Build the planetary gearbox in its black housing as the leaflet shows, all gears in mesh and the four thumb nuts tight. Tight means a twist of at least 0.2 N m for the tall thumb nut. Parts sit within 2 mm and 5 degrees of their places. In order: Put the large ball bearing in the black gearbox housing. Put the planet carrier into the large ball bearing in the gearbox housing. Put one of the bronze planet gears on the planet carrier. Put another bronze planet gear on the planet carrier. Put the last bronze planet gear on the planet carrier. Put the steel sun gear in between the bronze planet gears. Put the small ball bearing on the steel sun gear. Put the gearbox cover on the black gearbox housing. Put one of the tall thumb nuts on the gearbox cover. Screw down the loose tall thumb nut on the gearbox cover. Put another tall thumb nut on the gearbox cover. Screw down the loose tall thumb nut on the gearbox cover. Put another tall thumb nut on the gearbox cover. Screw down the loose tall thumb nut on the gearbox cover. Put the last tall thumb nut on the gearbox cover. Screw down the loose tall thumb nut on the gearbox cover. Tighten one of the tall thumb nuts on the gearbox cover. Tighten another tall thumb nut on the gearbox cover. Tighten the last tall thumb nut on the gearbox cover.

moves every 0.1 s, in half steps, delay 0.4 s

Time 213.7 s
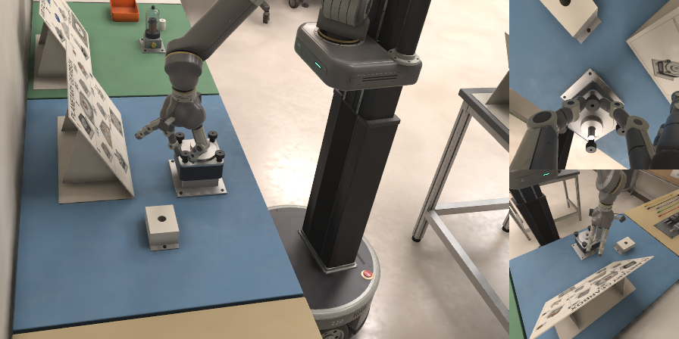C536 R478726571506600507420501559021t500474678i530626656m500519681r470626656e539584582

hold
hold
R498502500500516500500t500503500m500496499r500501499
R498502500500532500500t500499500m500499500r500501500
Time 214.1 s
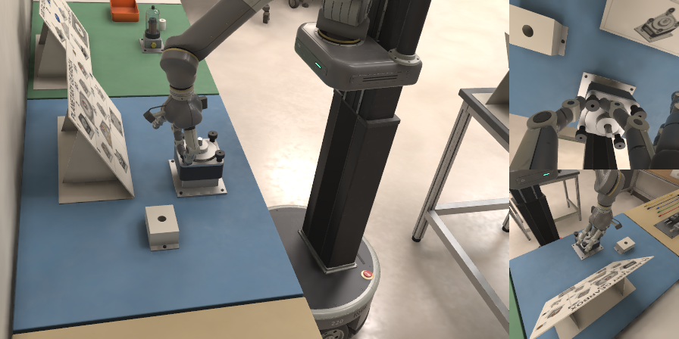C536 R478726572508600504455500589021t500474678i530626656m500519681r470626656e542588578

R498502500500536500500t500498500m500502500
R500500502500534500500t500497500m500503500
R500484502500522500500t500496499m500504499
R500468502t500494499m500509499r500499501
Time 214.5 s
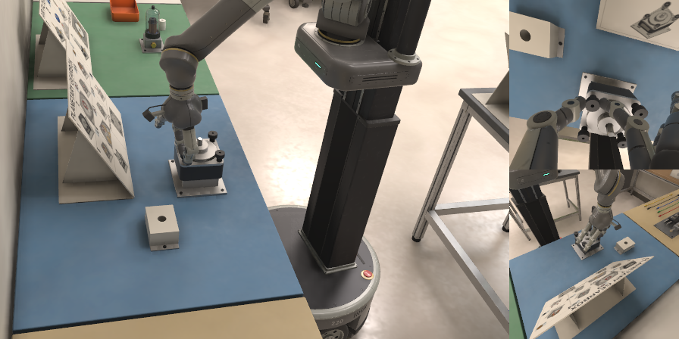C536 R478726572509600503462500593022t500473678i530626656m500519681r470626656e542588578

R497462506500500502500t500489498i500499501m500514498
R489466514499500504500t500483498m500519497
R479480529499500504500t500477499m500522498r500499501
R471494538499500506500t500474499m500525499
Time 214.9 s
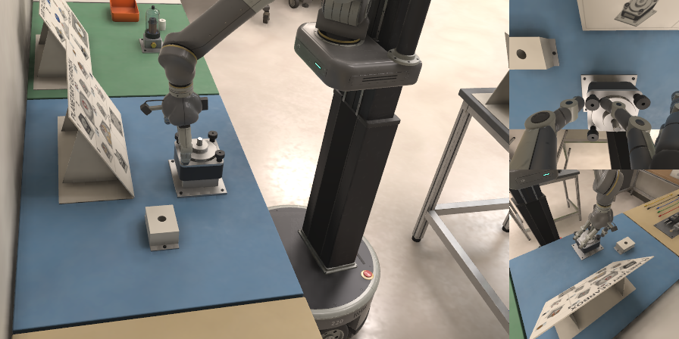C536 R478724572509600501481500598029t500470678i530626656m500522681r470627655e543589577

R468504543499500508500t500472499m500526499
R470506542499500508500t500471499m500527499
R475514538501500506500t500481500m500520500
R480526531501500506500m500512500
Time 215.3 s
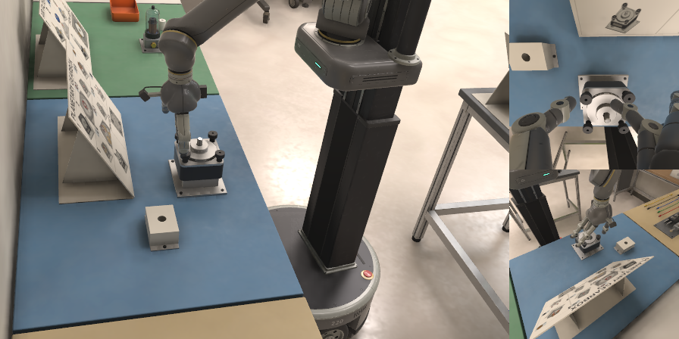C536 R474718576506600501481500598068t500452677i530625656m500543678r470625656e544584580

R488538520t500496500m500505500
R499542508
R502526502t500500499
R502508500
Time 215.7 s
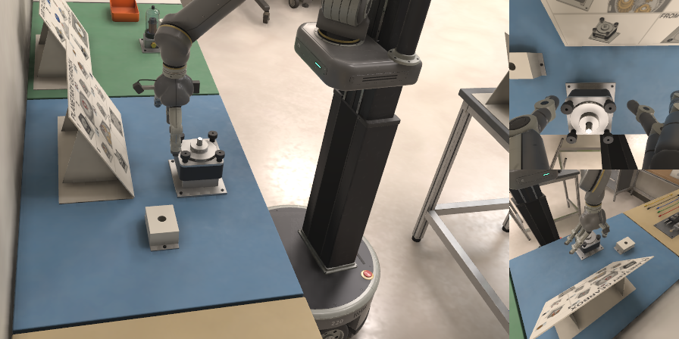C536 R468721585501600500481500598126t500423676i530625657m500573678r470625657e540584583

R502500500
hold
hold
hold
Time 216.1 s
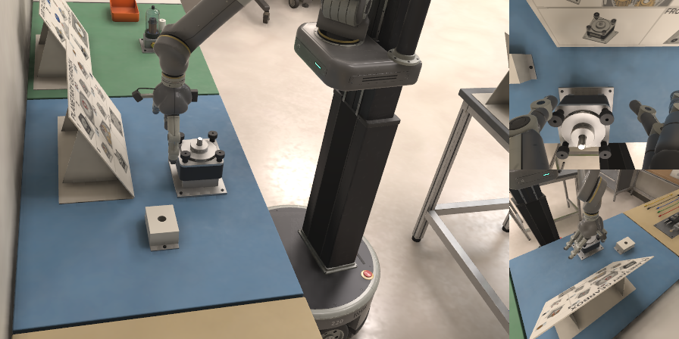C536 R467728587500600501481499598129t500422676i530625657m500575678r470625657e536587582

R511498518498500500500
R522498534
R522496534
R522498526t500501501
R527498517
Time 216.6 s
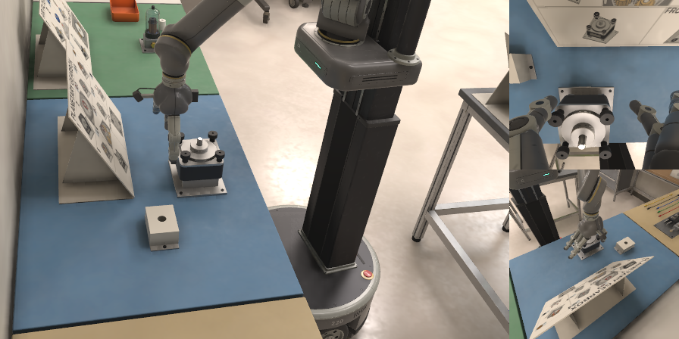C536 R468728587500600501481499598130t500422675i530625657m500575678r470625657e536587582

R533498510
R536500502
R530500493t500494499
R527500484t500492498
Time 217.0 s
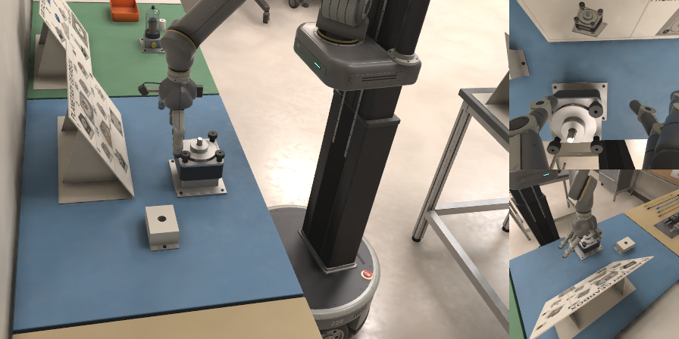C536 R470727593499600500484500599129t500423676i530625657m500575678r470625657e536584585

R522502477t500490498
R515502470t500488497
R506502465t500486497
R492504464t500485496
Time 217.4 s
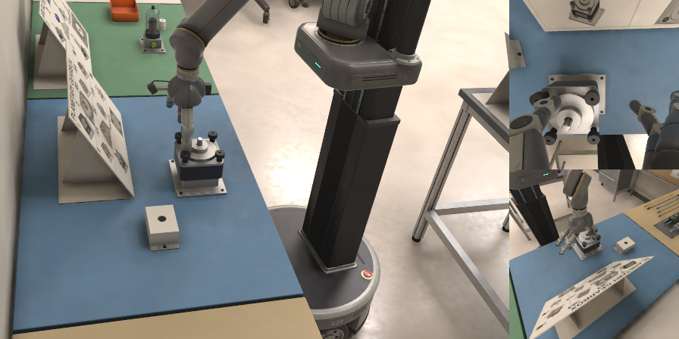C536 R477727595500600500483500598123t500429678i530625657m500575678r470625657e539580586

R481502468t500486496
R471502479t500490497
R473502489t500496499
R476502498t500500499
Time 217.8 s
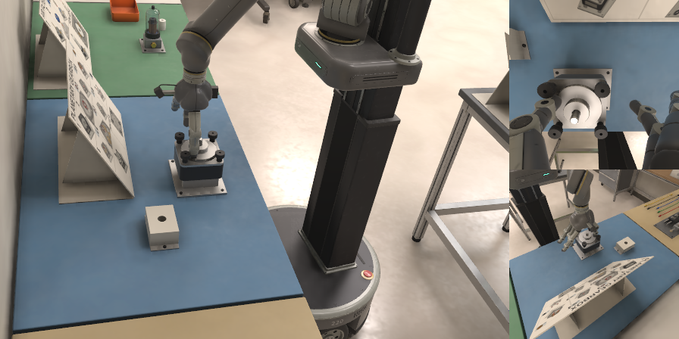C536 R481727592500600500480500598124t500428677i530625657m500575678r470625657e541580585

R475500502t500503501
R478500508t500505502
R479498515t500507502
R488498522t500509503
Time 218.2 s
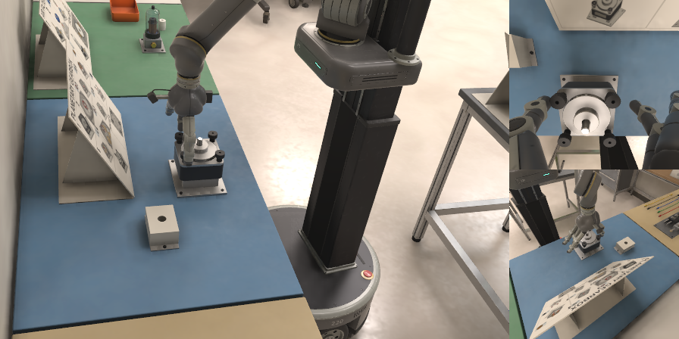C536 R476728587500600500480500598139t500413673i530625657m500575678r470625657e540583583

R495498528t500510503
R507498530t500512503
R517498529t500513503
R528498523t500513503
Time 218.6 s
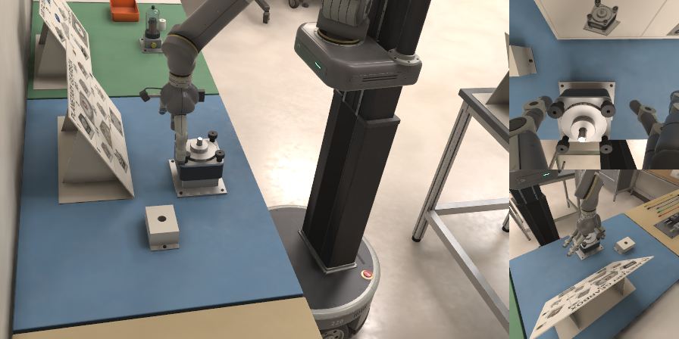C536 R471728588500600500481500598138t500414673i530625657m500575678r470625657e537585583

R535500510t500508502e512488502
R534500502
R529500495t500499500
R524500488t500495499
